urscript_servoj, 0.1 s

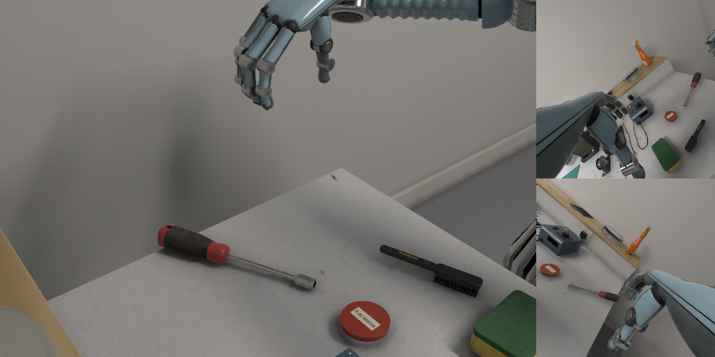R joints 66 70 -15 115 63 -93 43, 589 -227 192, -1 1 -100, 100 5 -1, 94, tips 16 32 128, 25 143 127, 6 143 127, -11 144 122, -27 146 107. L joints 107 79 -44 123 82 -98 68, 505 147 287, 0 0 -100, -100 0 0, 108, tips 16 -23 126, 25 -155 127, 6 -155 127, -11 -156 122, -28 -156 103. Torso joints 269. Camera 1072 375 547, -49 -68 -55, -80 60 -2
servoj([1.1509, 1.2236, -0.2703, 2.0090, 1.0974, -1.6222, 0.7579]) # right
rq_move(33) # right
set_thumb([0.016, 0.032, 0.128]) # right
set_index([0.025, 0.143, 0.127]) # right
set_middle([0.006, 0.143, 0.127]) # right
set_ring([-0.011, 0.144, 0.122]) # right
set_little([-0.027, 0.146, 0.107]) # right
servoj([1.8602, 1.3710, -0.7759, 2.1522, 1.4246, -1.7093, 1.1866]) # left
rq_move(0) # left
set_thumb([0.016, -0.023, 0.126]) # left
set_index([0.025, -0.155, 0.127]) # left
set_middle([0.006, -0.155, 0.127]) # left
set_ring([-0.011, -0.156, 0.122]) # left
set_little([-0.028, -0.156, 0.103]) # left
set_torso([0.269])

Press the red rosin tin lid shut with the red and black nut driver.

servoj([1.1726, 1.1276, -0.3390, 1.8118, 1.0513, -1.4897, 0.5861]) # right
rq_move(51) # right
set_thumb([0.016, 0.036, 0.127]) # right
set_index([0.025, 0.138, 0.127]) # right
set_middle([0.006, 0.138, 0.127]) # right
set_ring([-0.011, 0.139, 0.122]) # right
set_little([-0.027, 0.142, 0.106]) # right
servoj([1.8608, 1.3709, -0.7753, 2.1517, 1.4260, -1.7100, 1.1866]) # left
